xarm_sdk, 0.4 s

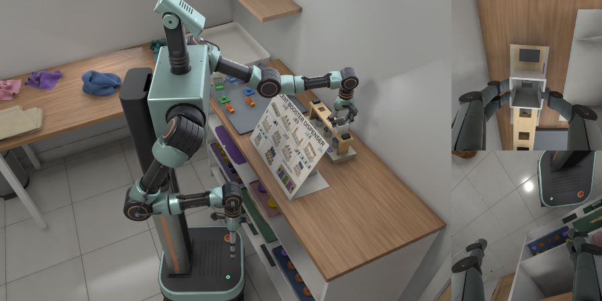R 206 -280 40, 0 -11 -99, 9 99 -11, 126, tips 0 -75 146, 12 74 147, -12 74 147. L 680 217 172, 2 1 -100, -94 -34 -2, 46, tips 0 32 145, 12 -31 147, -12 -31 147. Base. Camera 254 -1079 1315, -5 71 -71, 100 1 -6
right.set_servo_cartesian([205.9, -280.3, 39.8, -173.7, 0.8, 175.1])
right.set_gripper_position(850)
right.move_thumb(0.0, -74.9, 145.6)
right.move_index(11.5, 73.7, 146.7)
right.move_middle(-11.5, 73.7, 146.7)
left.set_servo_cartesian([680.4, 217.2, 171.6, -178.6, 0.1, -70.2])
left.set_gripper_position(308)
left.move_thumb(0.0, 31.6, 145.1)
left.move_index(11.5, -31.0, 146.9)
left.move_middle(-11.5, -31.3, 146.6)
base.move(0.0, 0.0, 0.0)

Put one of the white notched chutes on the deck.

right.move_index(11.5, 73.6, 146.8)
right.move_middle(-11.5, 73.6, 146.8)
left.set_servo_cartesian([680.8, 217.0, 166.5, -178.6, 0.1, -70.2])
left.set_gripper_position(209)
left.move_thumb(0.0, 13.2, 140.3)
left.move_index(11.5, -16.4, 143.9)
left.move_middle(-11.5, -16.6, 143.6)
base.move(0.2, 0.0, 0.0)
